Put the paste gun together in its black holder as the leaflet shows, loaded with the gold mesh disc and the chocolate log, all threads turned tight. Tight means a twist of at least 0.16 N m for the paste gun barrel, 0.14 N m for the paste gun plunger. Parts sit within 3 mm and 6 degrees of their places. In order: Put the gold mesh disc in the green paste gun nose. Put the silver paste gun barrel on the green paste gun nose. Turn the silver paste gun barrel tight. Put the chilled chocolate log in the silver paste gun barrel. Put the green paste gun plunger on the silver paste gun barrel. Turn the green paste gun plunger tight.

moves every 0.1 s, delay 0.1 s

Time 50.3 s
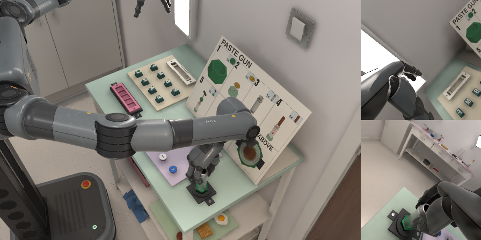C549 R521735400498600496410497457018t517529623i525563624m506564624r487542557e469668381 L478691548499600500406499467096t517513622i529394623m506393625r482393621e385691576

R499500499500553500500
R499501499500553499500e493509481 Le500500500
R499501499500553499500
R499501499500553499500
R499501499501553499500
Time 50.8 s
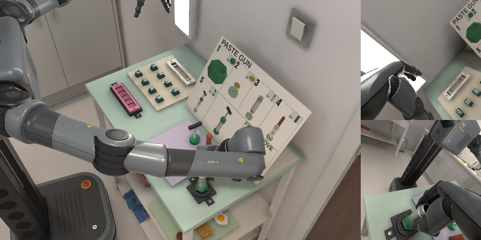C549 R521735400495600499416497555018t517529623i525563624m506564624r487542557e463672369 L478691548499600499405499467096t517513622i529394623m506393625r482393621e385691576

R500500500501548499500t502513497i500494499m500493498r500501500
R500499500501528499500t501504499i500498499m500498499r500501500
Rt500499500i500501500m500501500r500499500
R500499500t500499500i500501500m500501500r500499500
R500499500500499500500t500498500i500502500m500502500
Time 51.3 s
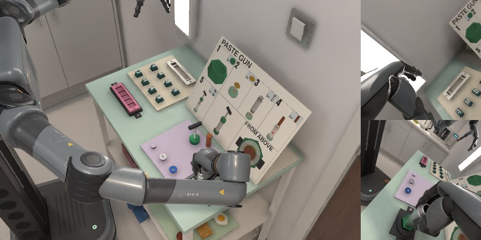C549 R521735400496600502457496590021t516527623i525564624m506565625r487542557e455670358 L478691547499600500405499467096t517513622i529394623m506393625r482393621e385691576

R500500500500498500500t500498500i500502500m500502500
Rt500494500i501507500m500507500r500500502
R500500500500499500500t500493500i501509500m500508500r500499505
R500500500500493500500r500498506
R500500500500472500500r500499506
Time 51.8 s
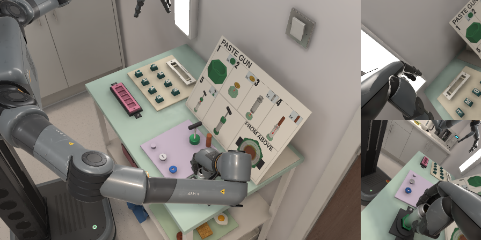C549 R521735400496600502454496589035t516521623i526572624m506573625r487541560e457671360 L478691547499600500406499467096t517513622i529394623m506393625r482393621e385691576

R500500500500451500500r500500505
R501499502500443500500
R501498502499442501500r500500502
R500498501499441501500e514488533
R500498500499441500500
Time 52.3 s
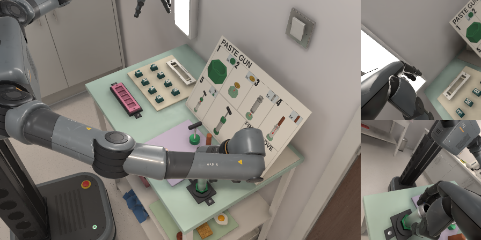C549 R521735400496600498401497515039t516519623i526575624m506575625r487540566e468671379 L478691548499600500406499467096t517513622i529394623m506393625r482393621e385690576

R500498500499441500500
R500499500499441501500
R501499501500441501500
R501500501500442501500
R500499501500442500500
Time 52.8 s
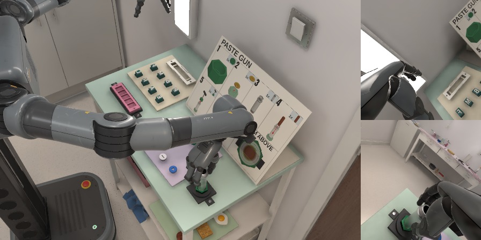C549 R521735400500600496444497417039t516519623i526575624m506575625r487540566e466659377 L478691548499600500406499467096t517513622i529394623m506393625r482393621e385690576

R500499500500442500500e481476475
R500499500500442500500
R499500501500442501500t501503500i500497500m500497500
R499500501500442501500t501504500i500499500m500498499
R499500500501443500500t501510499i500496500m500495499r500500498
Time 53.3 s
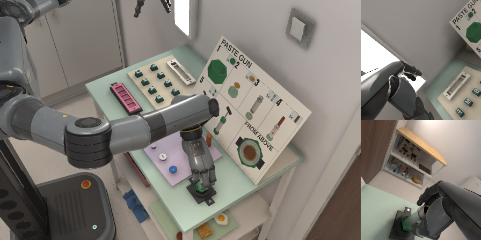C549 R521735400503600498550497414037t517520623i526573624m506573625r487540566e452650360 L478691548499600499406499467096t517513622i529394623m506393625r482393621e385691576

R499500500501443500500t500502500i500499500m500498500r500500501
R498500500501444500500t500508498i500496499m500495499r500500499
R499500499501454500500t499496501i500501501m500501501r500500501
R500500499501464501500i500501501
R500500499501468501500t500495501m500503501
